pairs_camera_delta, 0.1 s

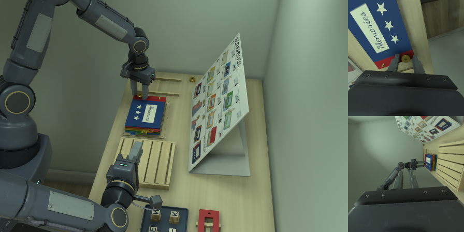R -93 86 1035, 22 -64 74, -2 75 66, 15. L -124 -80 1474, -2 75 66, -85 -36 39, 36. Base. Camera 966, 2 -75 -66

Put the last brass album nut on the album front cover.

R: position x=+0 y=+0 z=+0 rotation rx=+0.1 ry=+0.1 rz=-0.1 | L: position x=+1 y=-8 z=-7 rotation rx=+0.3 ry=-0.9 rz=-1.2 | base forward=+0 left=+0 turn_left=+0.0
